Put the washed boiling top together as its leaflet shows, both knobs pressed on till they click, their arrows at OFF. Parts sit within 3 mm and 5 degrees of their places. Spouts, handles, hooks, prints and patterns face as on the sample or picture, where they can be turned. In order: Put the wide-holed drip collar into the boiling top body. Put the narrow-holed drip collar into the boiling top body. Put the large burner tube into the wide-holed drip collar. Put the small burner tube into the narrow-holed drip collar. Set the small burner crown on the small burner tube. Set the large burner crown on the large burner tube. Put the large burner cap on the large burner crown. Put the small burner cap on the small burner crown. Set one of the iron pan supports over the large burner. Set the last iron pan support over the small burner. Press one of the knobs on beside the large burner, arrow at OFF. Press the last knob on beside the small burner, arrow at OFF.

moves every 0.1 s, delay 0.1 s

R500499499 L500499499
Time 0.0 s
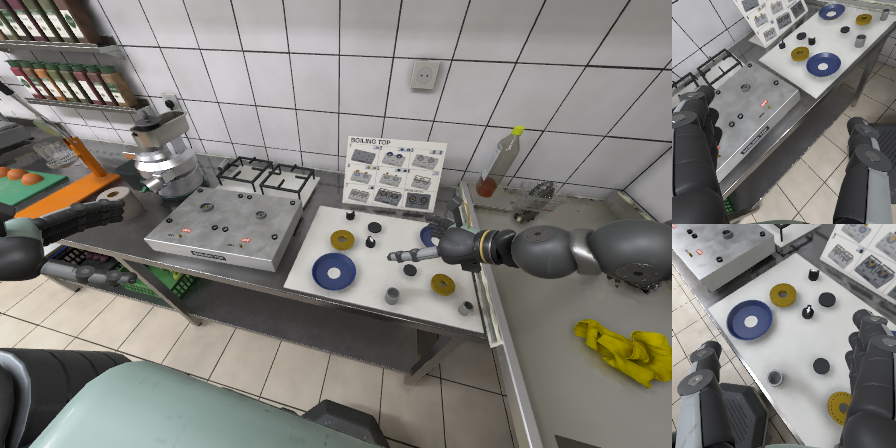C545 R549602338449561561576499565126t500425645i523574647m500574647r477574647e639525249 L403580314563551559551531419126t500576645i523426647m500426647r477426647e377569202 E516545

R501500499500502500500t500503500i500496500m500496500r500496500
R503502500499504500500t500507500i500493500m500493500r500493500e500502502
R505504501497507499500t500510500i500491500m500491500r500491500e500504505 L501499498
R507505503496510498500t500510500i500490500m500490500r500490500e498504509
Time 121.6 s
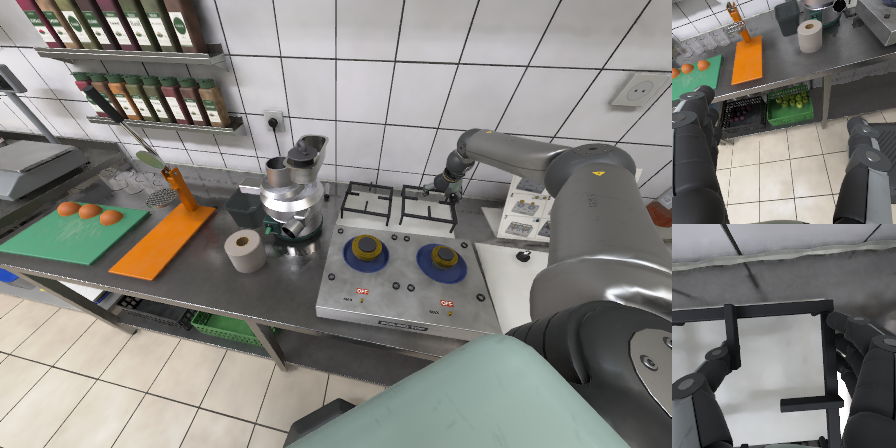C545 R604640432514589543597495478094t500445645i523549646m500556647r477554647e605553330 L373579231511551585590531470126t500576645i523426647m500426647r477426647e423569127 E476545

hold
hold
R499495497499500502500
hold
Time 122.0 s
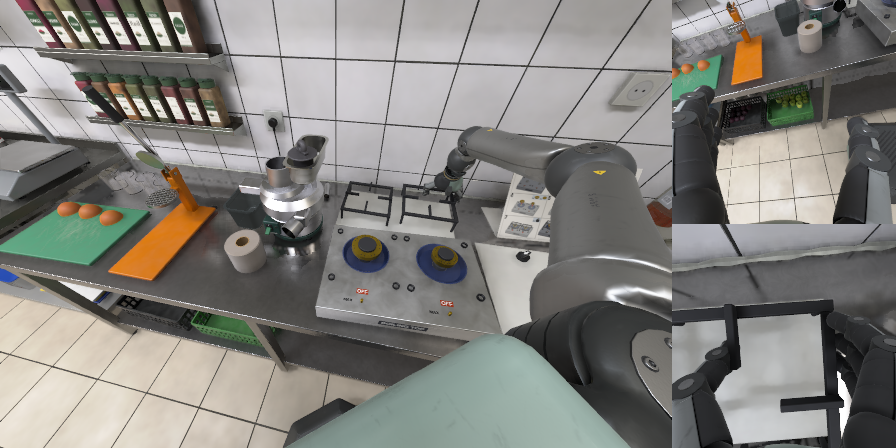C545 R604639432514589543597495478094t500445645i523549646m500556647r477554647e605553330 L373579231511551585590531470126t500576645i523426647m500426647r477426647e423569127 E476545

R499491497498500502500
R498485497
R494475494e503489497
R489467488499500502500e509483491
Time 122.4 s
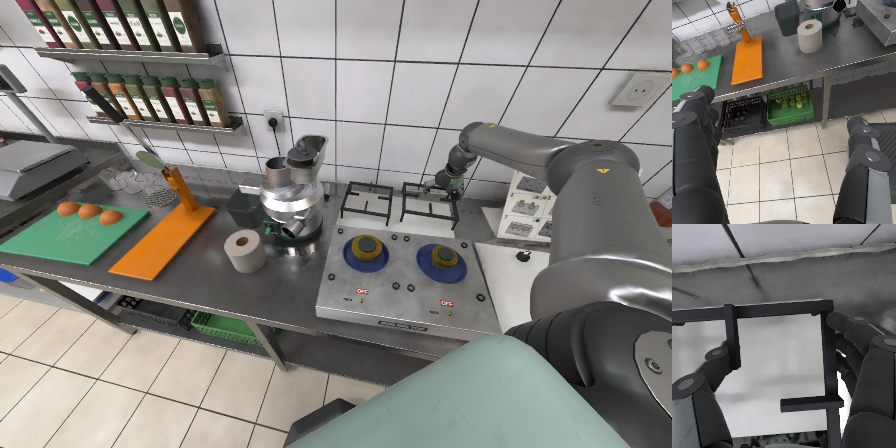C545 R603635431513590542597496478094t500445645i523549646m500556646r477554647e606550329 L373579231511551585590531470126t500576645i523426647m500426647r477426647e423569126 E476545

R481463482
R473463474499499502500
R467466469
R465472467498499502500
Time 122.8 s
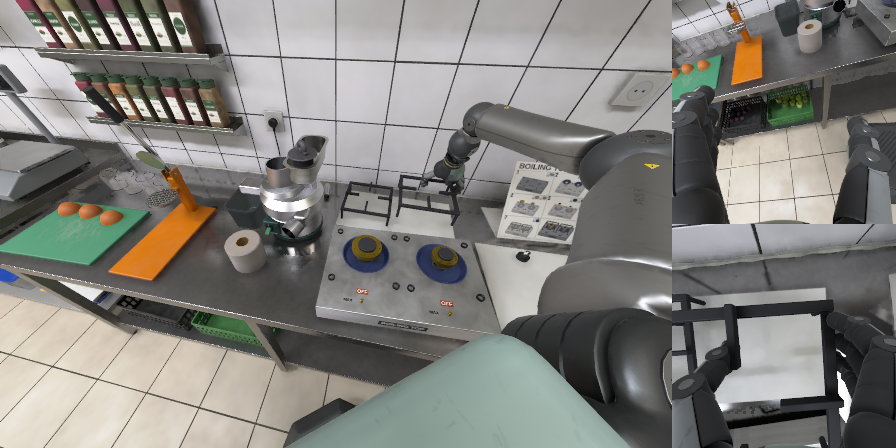C545 R595622423512590543598497479094t500445645i523549646m500556646r477554647e611546325 L373579231511551585590531470126t500576645i523426647m500426647r477426647e423569127 E476545

R463477466498499502500
R462480465498498502500
R462480464
R462481464498499502500e499491499
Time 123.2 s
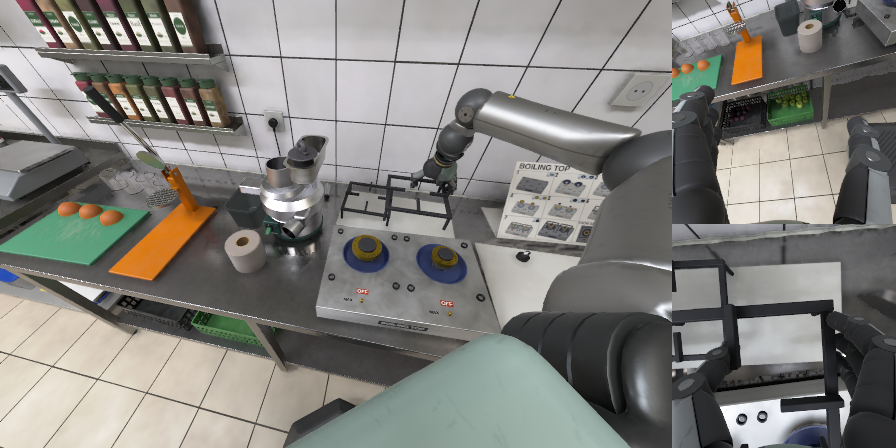C545 R579613408511590542598497481094t500445645i523549646m500556646r477554647e615544321 L373579231511551585590531470126t500576645i523426647m500426647r477426647e423569127 E476545

R461481464e495484501
R461482464498498502500e492480502
R461483463e490478503
R460486462e486476505
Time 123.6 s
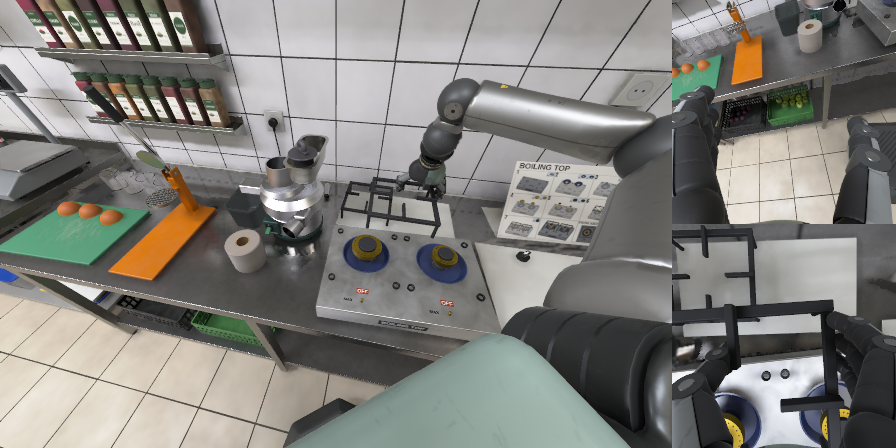C545 R561605391510590543598497482094t500445645i523549646m500556646r477554647e613536321 L373579231511551585590531470126t500576645i523426647m500426647r477426647e423569127 E476545

R461491463498499502500e483476506
R461498463498498502500e480475506
R464507465e477481509
R471517471498499502500e478491511
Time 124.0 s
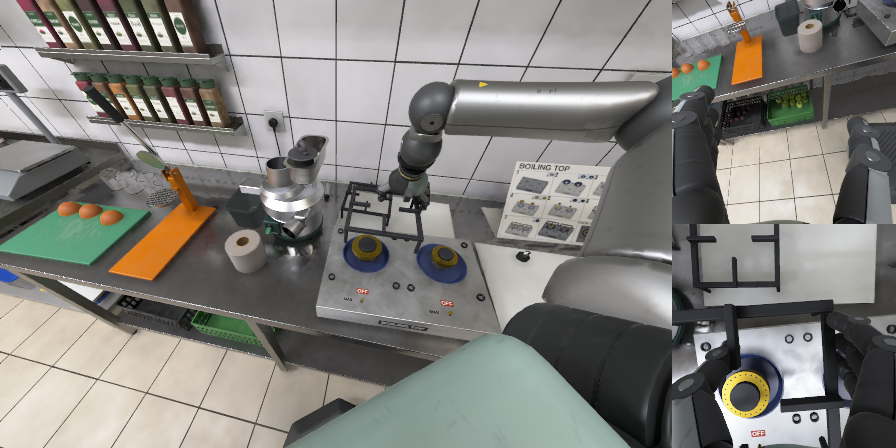C545 R546605377510590543599497484094t500445645i523549646m500556646r477554647e607527323 L373579231511551585590531470126t500576645i523426647m500426647r477426647e423569127 E476545

R479526478
R488531486
R494529492
R497520495
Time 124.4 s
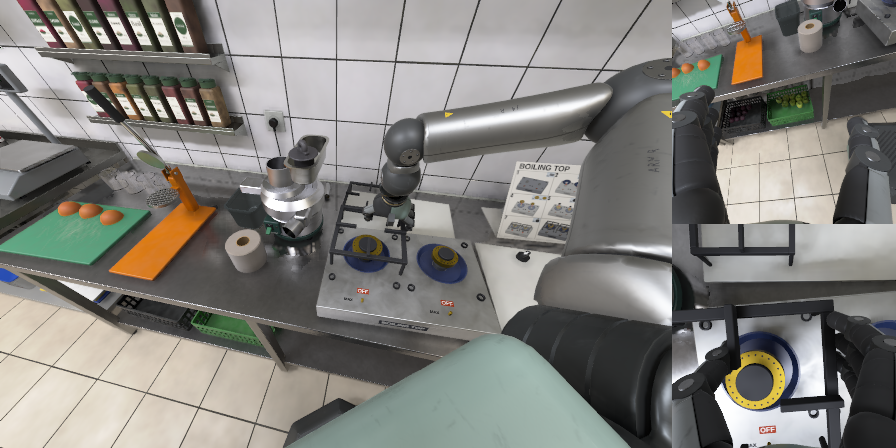C545 R538617369509590542599497484094t500445645i523549646m500556646r477554647e599526328 L373579231511551585590530470126t500576645i523426647m500426647r477426647e423569127 E476545

R499510497
R500502498
hold
hold
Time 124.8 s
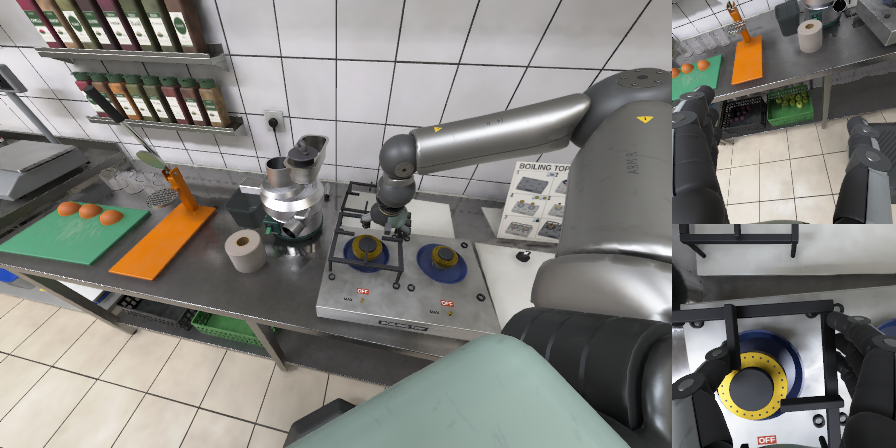C545 R538623369509590542599497485094t500445645i523549646m500556646r477554647e597529330 L373579231511551585590531470126t500576645i523426647m500426647r477426647e423569127 E476545

hold
R501503499500499500500
R500508499501498499500
R500510499
R500508499500500500500
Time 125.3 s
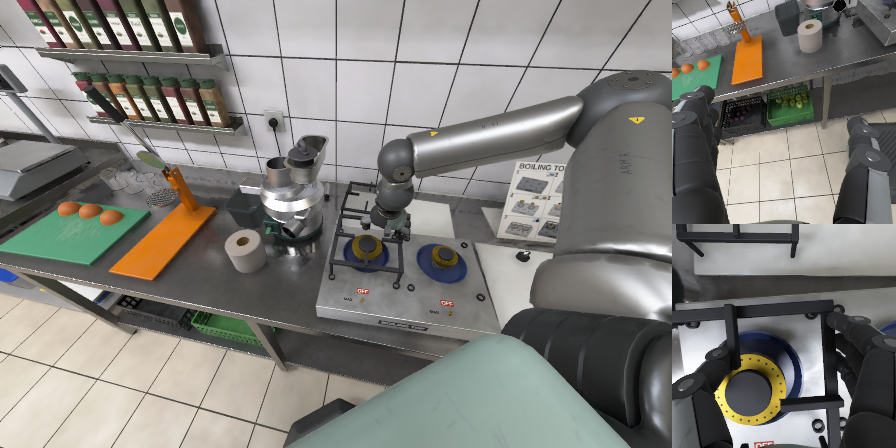C545 R538625369510589544599496486094t500445645i523549646m500556646r477554647e596530332 L373579231511551585590531470126t500576645i523426647m500426647r477426647e423569127 E476545

R501507498e494499502
R501505498e496500501
R500501498e502503499
R500498498
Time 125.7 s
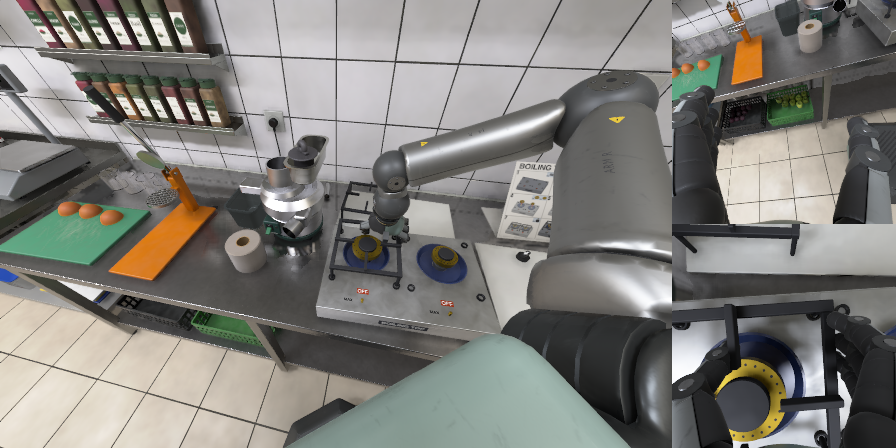C545 R538630369512589545599494486094t500445645i523549646m500556646r477554647e593530333 L373580231511551585590530470126t500576645i523426647m500426647r477426647e423569127 E476545

hold
hold
R500499499499500500500t500527499i500488501m500481500r500481500
R500498499t500509501i500496501m500493501r500494501
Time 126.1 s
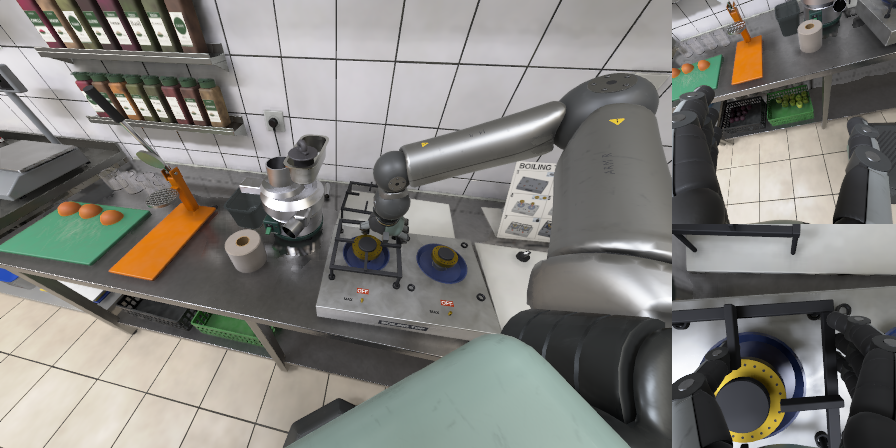C545 R538630369511589545599495486094t500445645i523549646m500556646r477554647e593531333 L373579231511551585590531470126t500576645i523426647m500426647r477426647e423569127 E476545

R501497498498500501500t500499500i500501500m500501500r500501500
hold
R501498499i500501500
Rt500499500i500502500m500501500r500500499
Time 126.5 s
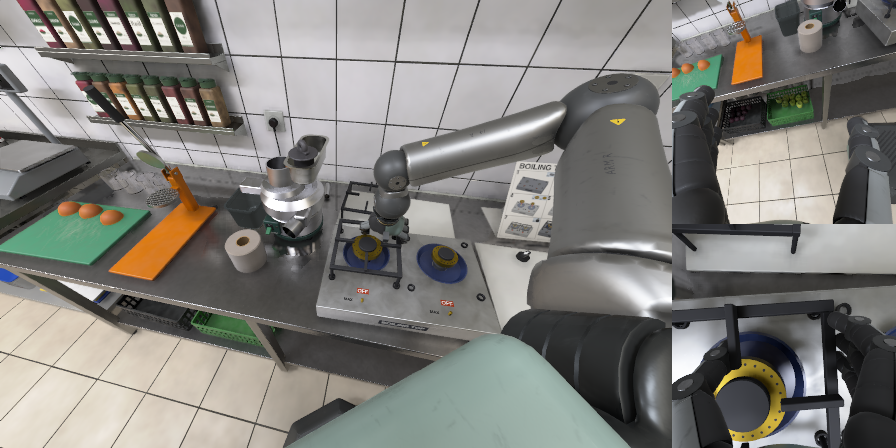C545 R538630369511589544599495486098t500443645i523550646m500559646r477557647e594531333 L373579231511551585590530470126t500576645i523426647m500426647r477426647e423569127 E476545

Rt500498500i500504500m500502500r500502500
Rt500494500i500511500m500506500r500506500
Rt500492500i500516500m500508500r500509500
Rt500494500i500510500m500505500
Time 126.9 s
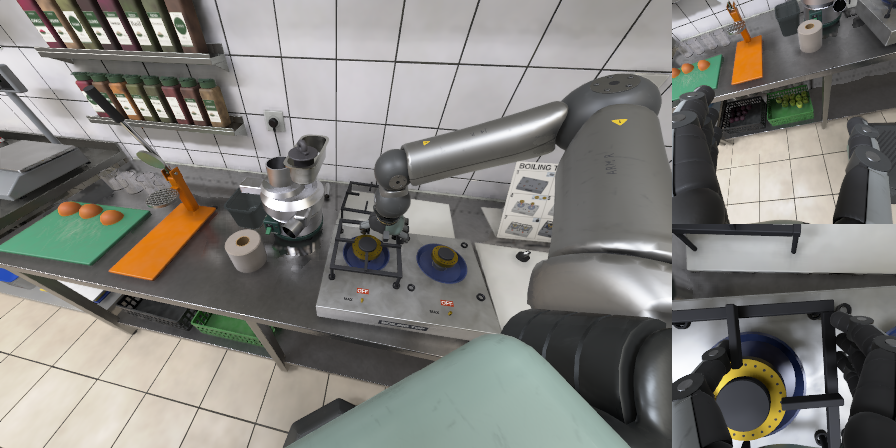C545 R538629370510589543599495486103t500441645i523555647m500561647r477560647e594531333 L373579231511551585590530470126t500576645i523426647m500426647r477426647e423569127 E476545

Ri500503500m500501500r500501500
Rm500498500r500498500
Rm500497500
R502500499
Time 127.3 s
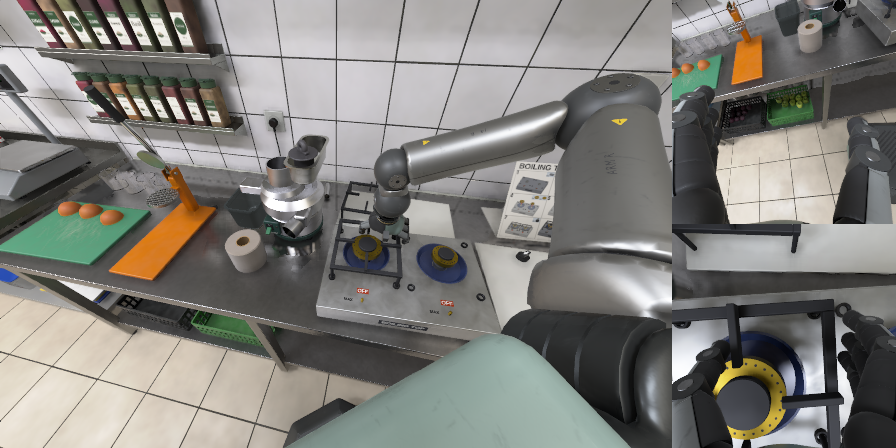C545 R538629369511590543599495486112t500435645i523564647m500564647r477564647e594531333 L373579231511551585590530470126t500576645i523426647m500426647r477426647e423569127 E476545

hold
hold
hold
R501492500t500498500i500502500m500502500r500502500
R501484500
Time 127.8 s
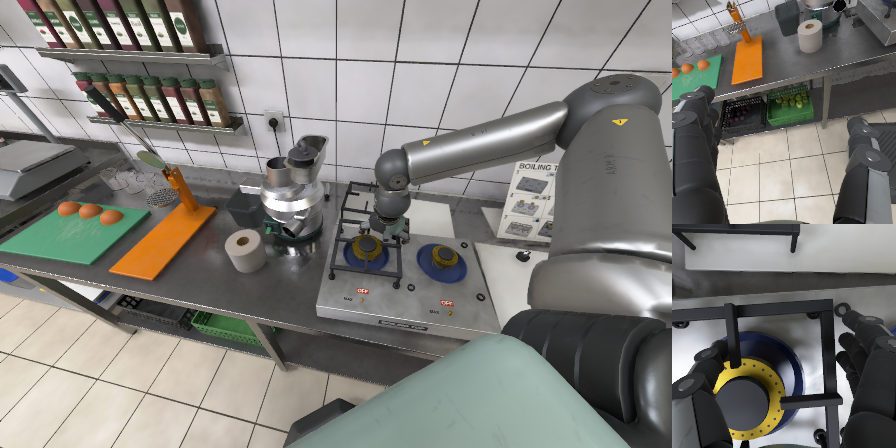C545 R538629369511590543599495486111t500434645i523564647m500563647r477564647e594531333 L373579231511551585590530470126t500576645i523426647m500426647r477426647e423569127 E476545

R501478499t500499500
R501476500
R501481505
R502489511
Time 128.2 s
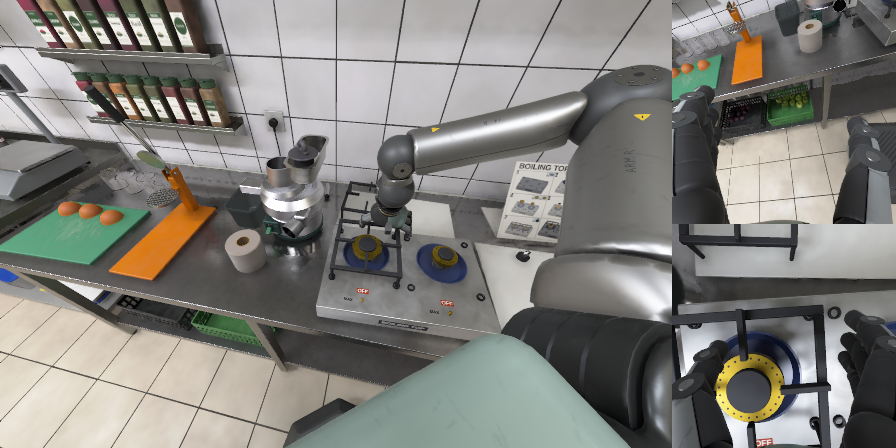C545 R538620370511590543599495486115t500433645i523566647m500565647r477566647e597527331 L373579231511551585590531470126t500576645i523426647m500426647r477426647e423569127 E476545

R504495523501501500500
R505499534e497501502
R506503542501501500500e495502504
R508505548501502500500e492505507
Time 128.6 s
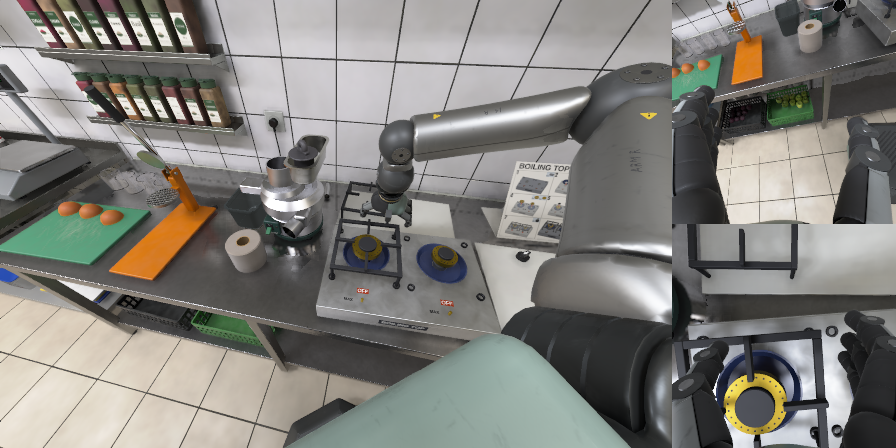C545 R539618382511589544599495485115t500433645i523566647m500565647r477566647e595528331 L373579231511551585590530470126t500576645i523426647m500426647r477426647e423569127 E476545

R508508550
R508508550501501501500e490515510
R508508550502501501500e488517511
R508508550502502500500e484520513
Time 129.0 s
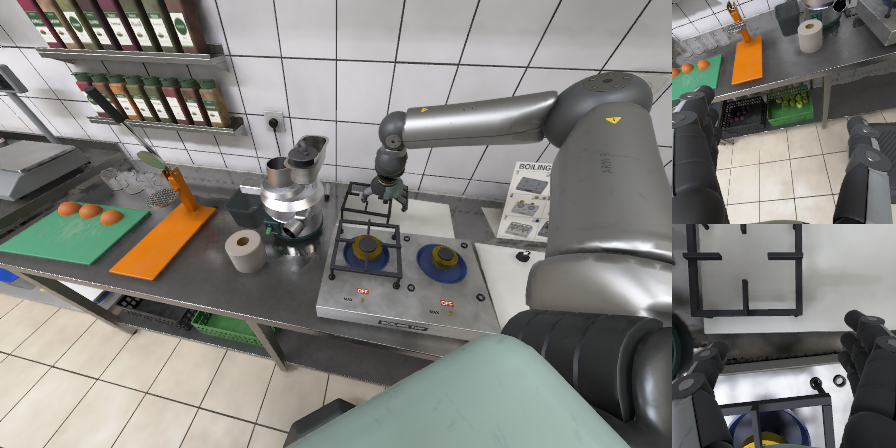C545 R542622404512589544598496483115t500433645i523566647m500565647r477566647e590533335 L373579231511551585590530470126t500576645i523426647m500426647r477426647e423569127 E476545

R507508550502502500500e479519514
R507509550e476519513
R507508551502501500500e472521513
R507509549e465519513
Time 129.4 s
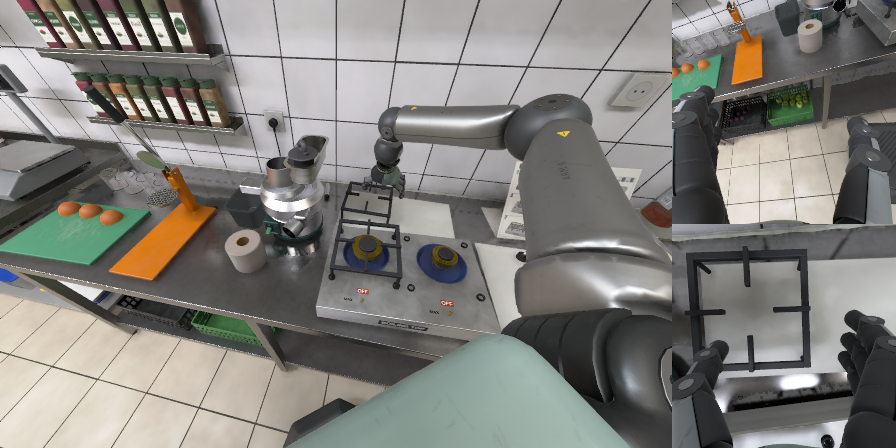C545 R545626427513589545598496481115t500433645i523566647m500565647r477566647e579542341 L373579231511551585590531470126t500576645i523426647m500426647r477426647e423569127 E476545

R506508543502501500500
R505506538502502501500
R504503527
R503502517
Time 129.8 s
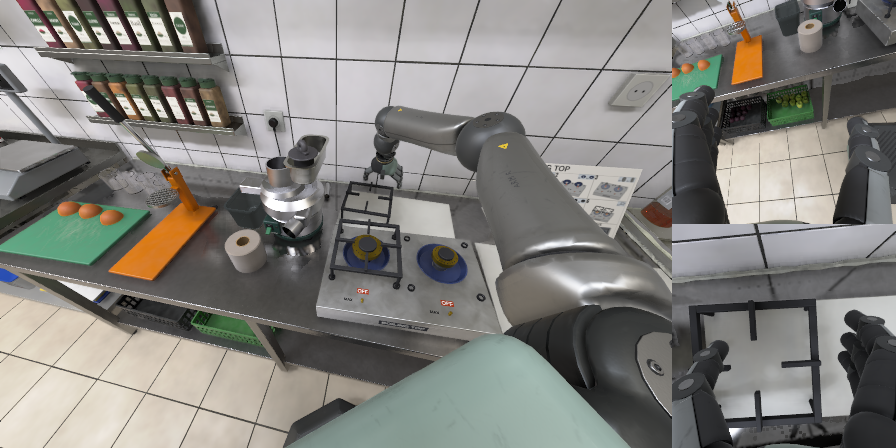C545 R547629443513588546598497478115t500433645i523566647m500565647r477566647e566547344 L373579231511551585590531470126t500576645i523426647m500426647r477426647e423569127 E476545

R502500508
hold
hold
hold
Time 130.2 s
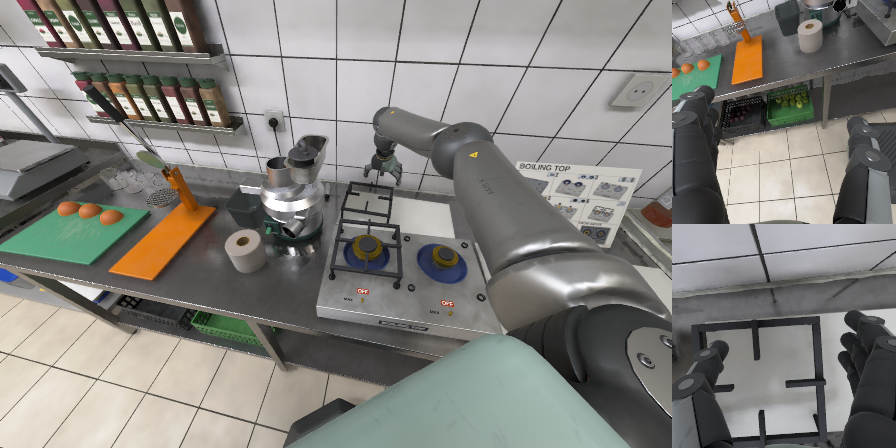C545 R547630448513588546598497478115t500433645i523566647m500565647r477566647e559551345 L373579231511551585590530470126t500576645i523426647m500426647r477426647e424569127 E476545

hold
hold
R500499498
hold
hold
